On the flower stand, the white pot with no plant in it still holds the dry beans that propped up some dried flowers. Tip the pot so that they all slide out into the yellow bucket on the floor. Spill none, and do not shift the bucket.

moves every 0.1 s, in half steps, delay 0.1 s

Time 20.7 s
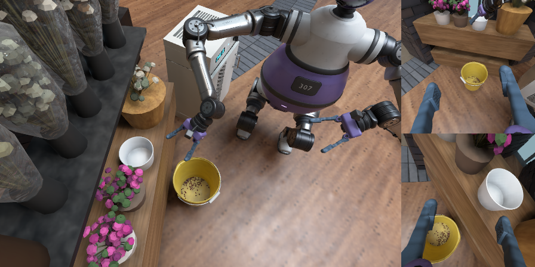C560 R487696342442573464435485575100e500637437 L613671346414550488472474592100e728685361

hold
hold
hold
hold
hold
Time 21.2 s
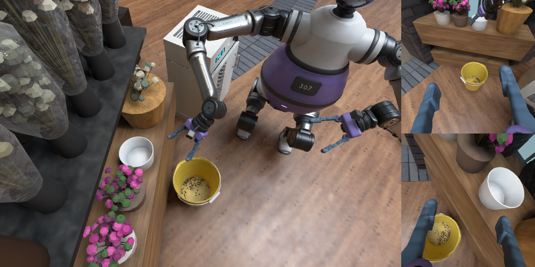C560 R487696342442573464435485575100e500637437 L613671346414550488471474592100e728685361

hold
hold
hold
hold
hold
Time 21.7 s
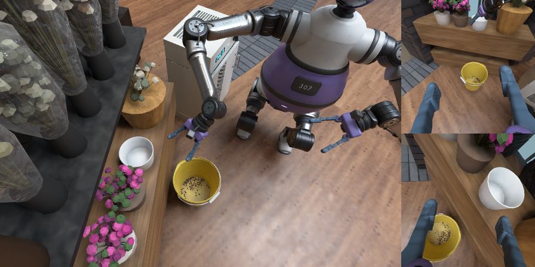C560 R487696342442573464435485575100e500637437 L613671346414550488471474592100e728685361

done
